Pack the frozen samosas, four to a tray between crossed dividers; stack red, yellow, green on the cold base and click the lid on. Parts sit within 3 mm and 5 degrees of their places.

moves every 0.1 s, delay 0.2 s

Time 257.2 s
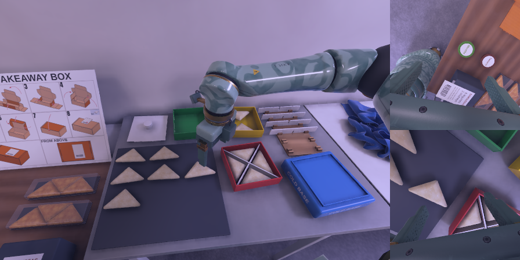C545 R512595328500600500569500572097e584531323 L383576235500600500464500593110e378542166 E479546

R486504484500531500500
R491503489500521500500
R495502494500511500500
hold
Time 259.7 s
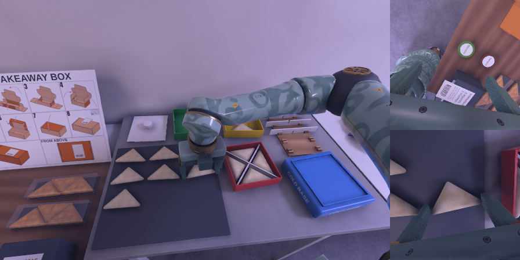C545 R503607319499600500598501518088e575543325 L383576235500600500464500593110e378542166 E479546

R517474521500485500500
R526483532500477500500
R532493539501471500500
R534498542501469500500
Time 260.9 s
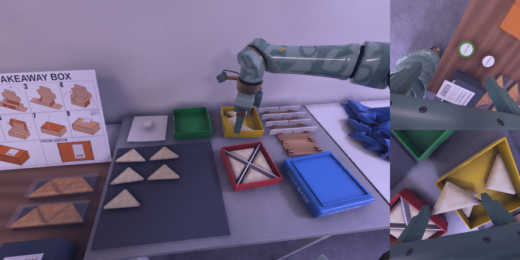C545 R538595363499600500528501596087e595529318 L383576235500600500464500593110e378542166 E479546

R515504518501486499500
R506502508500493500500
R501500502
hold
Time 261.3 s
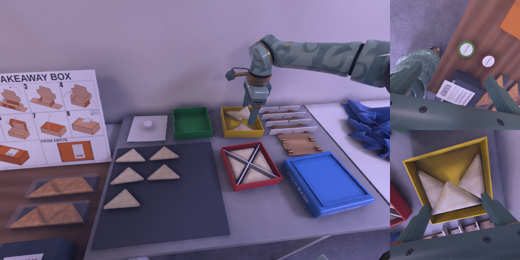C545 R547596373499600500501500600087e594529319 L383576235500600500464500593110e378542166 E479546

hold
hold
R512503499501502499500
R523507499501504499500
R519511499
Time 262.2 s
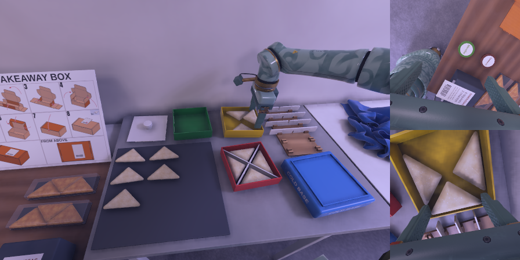C545 R554602374500600501504499600087e597531317 L383576235500600500464500593110e378542166 E479546

R501501500
hold
hold
R500500499500500500510
hold
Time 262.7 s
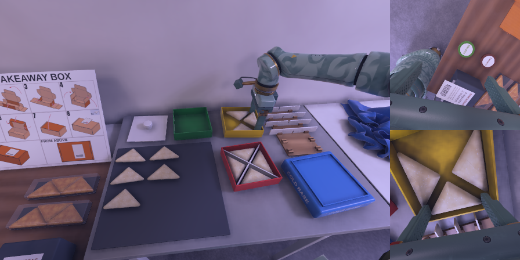C545 R555604374500600501504499600087e597533317 L383576235500600500464500593110e378542166 E479546

R500497499
R499487500
R495477499500499500500
R483477489500491500500
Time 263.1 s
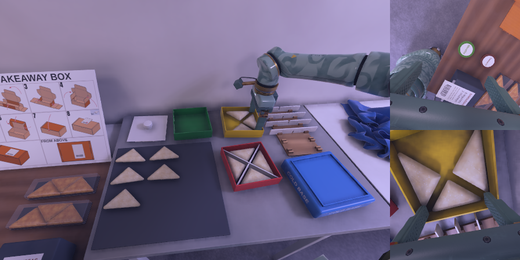C545 R555604374500600501504499600097e597532317 L383576235500600500464500593110e378542166 E479546

R471484479500482500500
R463492472500477500500
R458497469500474500500
R456500468499473500500e484494508
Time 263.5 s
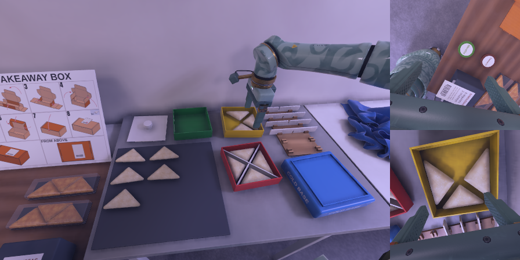C545 R547595369500600501491499600097e597528317 L383576235500600500464500593110e378542166 E479546

R455500467499473501500e481493509
R456499467499473501500e478496510
R456499467499473500500
R457500468500473500500
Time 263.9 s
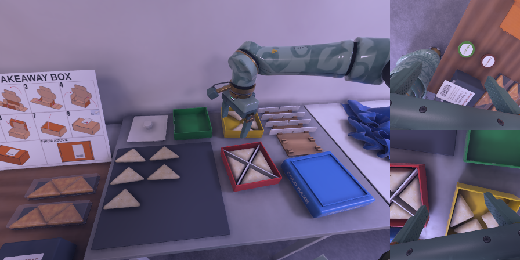C545 R529595355500600501452499588097e591526320 L383576235500600500464500593110e378542166 E479546

R457500468500473501500
R456499467499473501500
R456499467499473501500
R457500468500473501500
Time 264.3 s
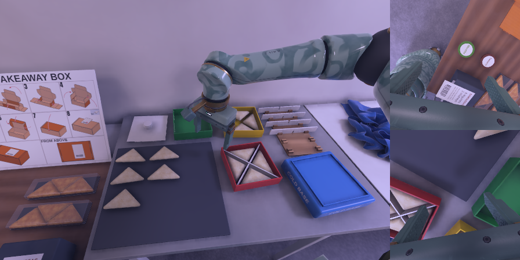C545 R509595341500600501420499560097e578525325 L383576235500600500464500593110e378542166 E479546

R458500468500474501500
R459501469499475501500
R463503472499477500500
R472504479500483500500
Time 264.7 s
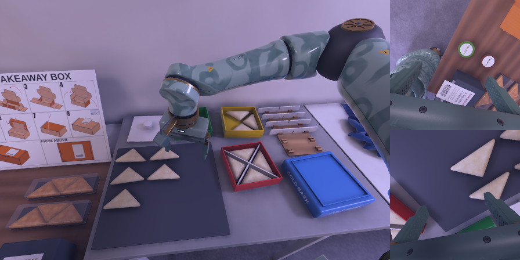C545 R490595327500600501403500523097e561524327 L383576235500600500464500593110e378542166 E479546

R482504486500489501500
R492502494500494501500
R498500498
hold
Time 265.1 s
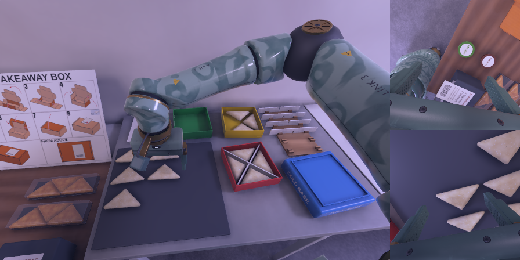C545 R477597317500600500400500496097e547524327 L383576235500600500464500593110e378542166 E479546

hold
R501509507
R501519513
R500520509
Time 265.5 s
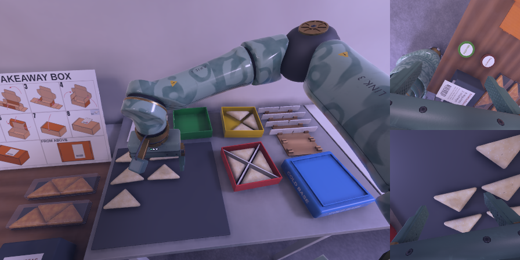C545 R477597317500600500400500494097e546524327 L383576235500600500464500593110e378542166 E479546

R500517502
R501513497
R501509494
R501505492
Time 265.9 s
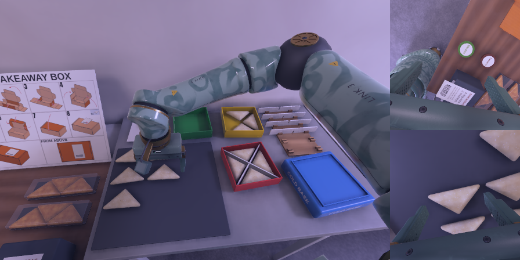C545 R477605320500600500400500494097e546529327 L383576235500600500464500593110e378542166 E479546

R501502492
R500500495
hold
hold
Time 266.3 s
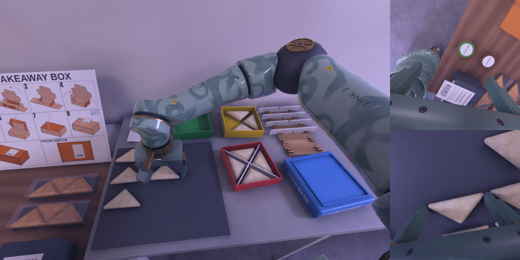C545 R477608317500600500400500494097e545531327 L383576235500600500464500593110e378542166 E479546

hold
R501500500500500500487
hold
hold
R500499499
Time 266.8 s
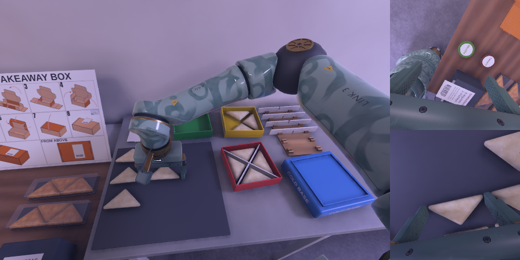C545 R477608317500600500400500494097e545531327 L383576235500600500464500593110e378542166 E479546

R500498499
R500489500
R502479502500502500496
R512477512500511500500
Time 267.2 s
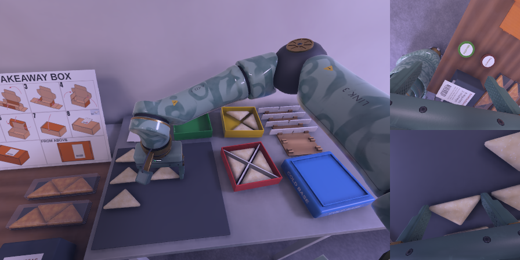C545 R477608317500600500400500494087e545531327 L383576235500600500464500593110e378542166 E479546

R524481525500521500500
R533488536500528500500
R538494540500533499500
R540496542500535499500
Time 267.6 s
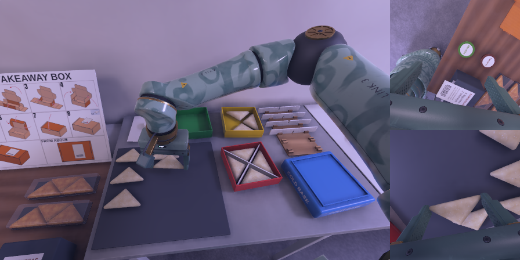C545 R482599323499600500401499511087e553526328 L383576235500600500464500593110e378542166 E479546

R540496543501535499500
R541496543501535499500
R541496542501535499500
R540496542501534499500
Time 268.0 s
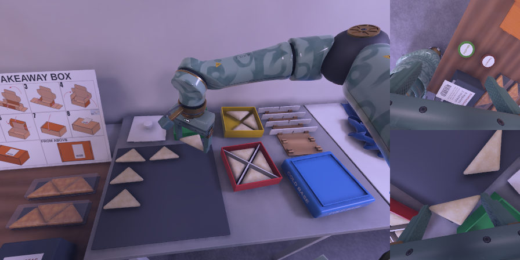C545 R499597341500600500420500560087e569526327 L383576235500600500464500593110e378542166 E479546

R540496542500534499500
R539498541500534499500
R536500538501531499500
R528503530501524499500
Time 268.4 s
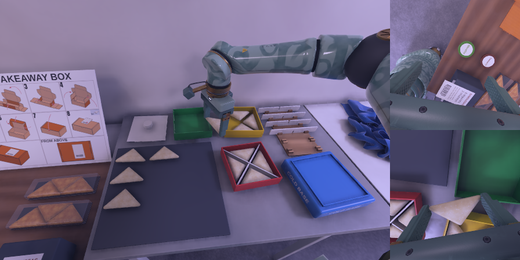C545 R517595360500600500462500592087e579527325 L383576235500600500464500593110e378542166 E479546

R519504520501516499500
R510503510501509500500
R503500503501503500500
hold
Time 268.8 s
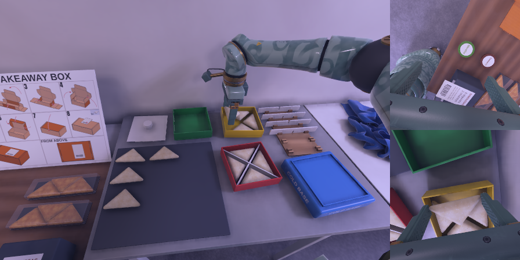C545 R530596373501600500499500600087e581529324 L383576235500600500464500593110e378542166 E479546

hold
hold
hold
R498508499500500501500
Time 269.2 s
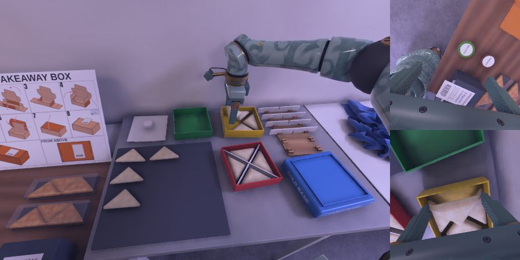C545 R530596374501600500501500600087e581529324 L383576235500600500464500593110e378542166 E479546

R496516498500501501500
R496518498
R497514499
R498508499
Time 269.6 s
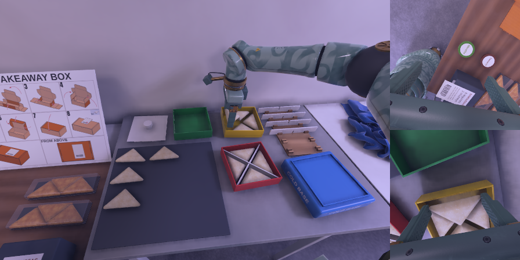C545 R529601374500600500502500600087e581531324 L383576235500600500464500593110e378542166 E479546

hold
hold
R501499500
R501499500500500500510
hold
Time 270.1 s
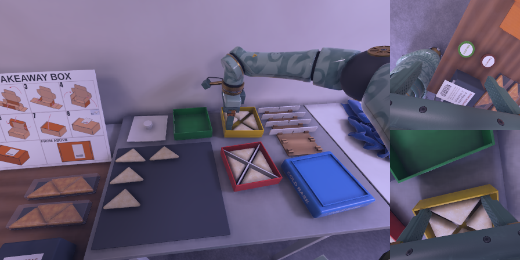C545 R529604374500600500502500600087e580533325 L383576235500600500464500593110e378542166 E479546

hold
hold
R500498499
R502488500
R506477500500500500460
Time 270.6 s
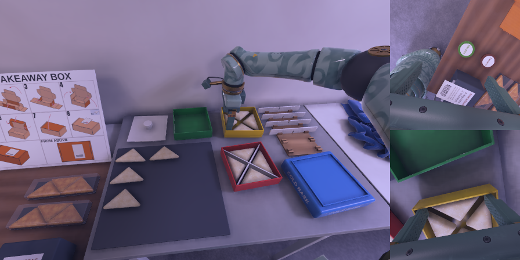C545 R529604374500600500502500600097e580533325 L383576235500600500464500593110e378542166 E479546

R521477499500499500460
R537485498500498500460
R549493498500497500460
R555498498500496500473
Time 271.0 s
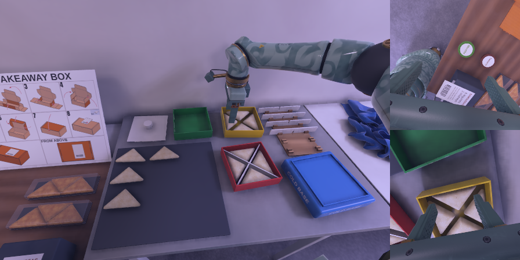C545 R533596374500600501502499600057e584529323 L383576235500600500464500593110e378542166 E479546

R556501498500497500500
R555501498500497500500
R553503498499497500500
R549504498499497500500
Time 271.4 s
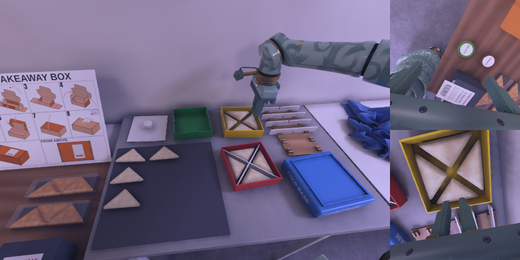C545 R556595373499600501497499600015e600528315 L383576235500600500464500593110e378542166 E479546

R537504499500498499500
R523504499500499499500
R511502499
hold
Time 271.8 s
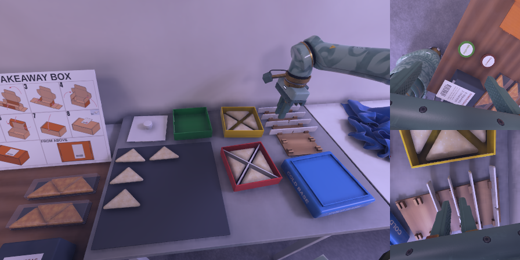C545 R576597372499600500492499600015e609530308 L383576235500600500464500593110e378542166 E479546

hold
R500500500
R500501500
R499507500501499500500
R498513499
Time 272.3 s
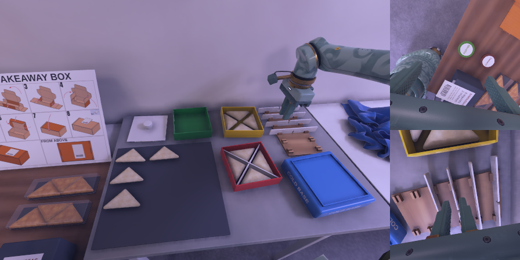C545 R579598372500600500492500600015e610530307 L383576235500600500464500593110e378542166 E479546

R499514499500499500500
R500512499
R500507499
hold
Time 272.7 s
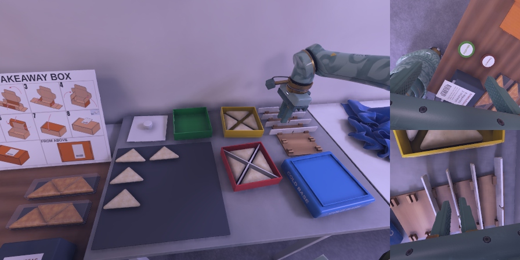C545 R579602372500600501491499600015e610532308 L383576235500600500464500593110e378542166 E479546

hold
R500500500
hold
R500500500500500500484
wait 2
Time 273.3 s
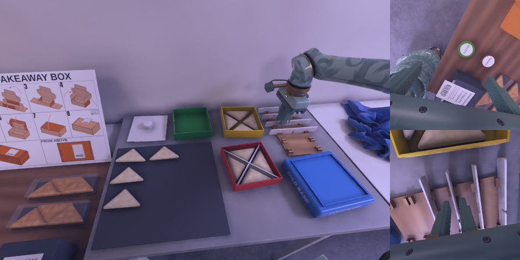C545 R579604372500600501491499600015e609533308 L383576235500600500464500593110e378542166 E479546

hold
R501493499
R500483500
R494476499500497500500
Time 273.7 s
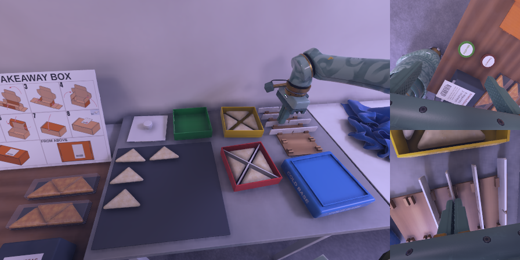C545 R579604372500600501491499600002e609533308 L383576235500600500464500593110e378542166 E479546

R485474498500493500500
R472478498500487500500
R458487496500481500500
R449494495499477500500
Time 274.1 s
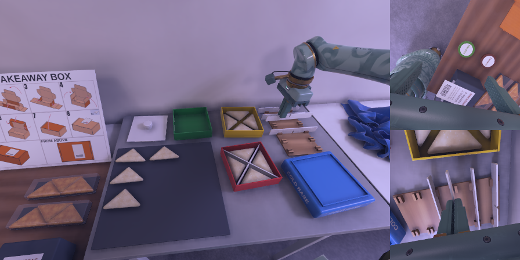C545 R576595372500600501486499599002e610530308 L383576235500600500464500593110e378542166 E479546

R447496495499475500500e475491517
R448498495500475500500
R451501495500478501500
R460504495500482501500
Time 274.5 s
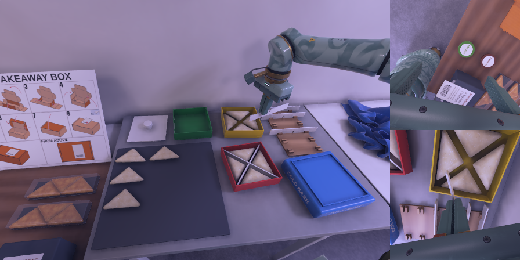C545 R555592370500600500454500589002e601526314 L383576235500600500464500593110e378542166 E479546

R473504497500487501500
R485504498500492501500
R494502499
hold
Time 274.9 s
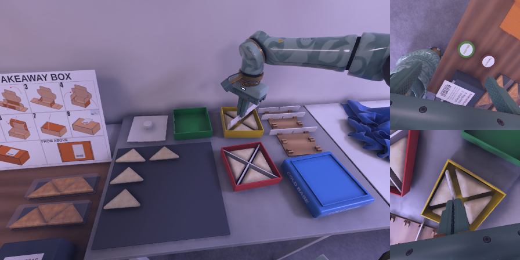C545 R538593368500600500431500572002e591526320 L383576235500600500464500593110e378542166 E479546

hold
hold
R501503500
R501507499500501499500
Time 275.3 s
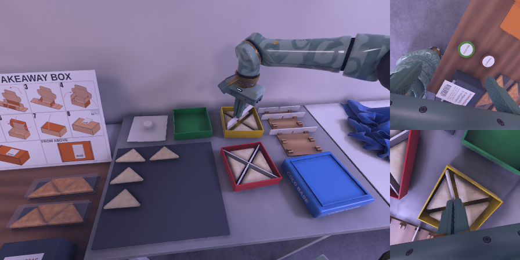C545 R536594368499600500429499571002e590526321 L383576235500600500464500593110e378542166 E479546

R500510499
R500511500
R500511500
R500510499
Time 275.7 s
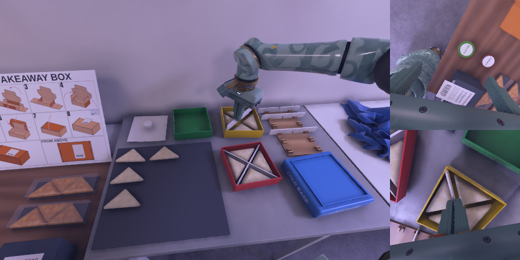C545 R536597368500600500430500571002e589528321 L383576235500600500464500593110e378542166 E479546

R501510499
R501510500
R500506500
hold
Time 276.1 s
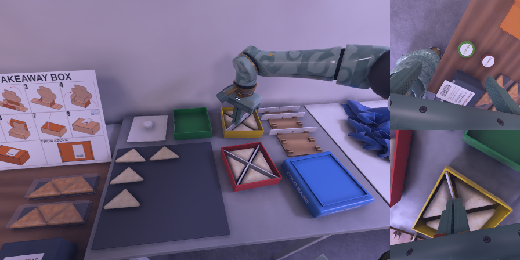C545 R536602368500600500430500571002e589530321 L383576235500600500464500593110e378542166 E479546

hold
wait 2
R501499500500500500510
R501499500500500500508
hold
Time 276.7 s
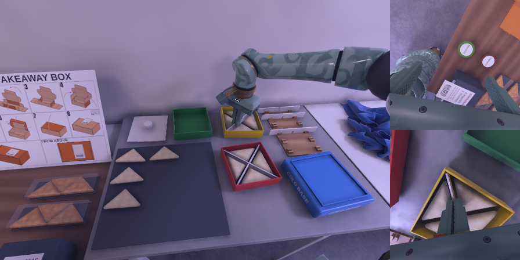C545 R536603368500600500430500571002e589531321 L383576235500600500464500593110e378542166 E479546

R500500499
R500498499
R501488500
R506479502500502500506
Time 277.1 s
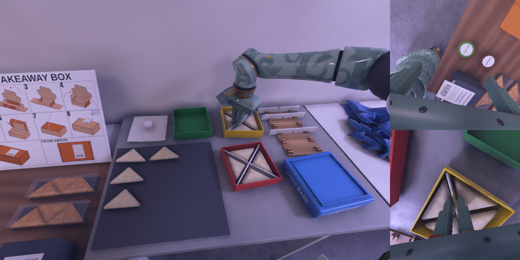C545 R536603368500600500430500571010e589531321 L383576235500600500464500593110e378542166 E479546

R524481508500511500500
R544490515500521500500
R555497519500526500500
R558499520500527499500
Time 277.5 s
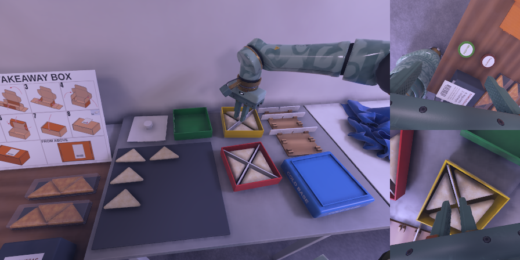C545 R541597370500600500435500576016e592528320 L383576235500600500464500593110e378542166 E479546

R557501519501527499500
R552503518501525499500
R540504513500519499500
R527505509500512499500
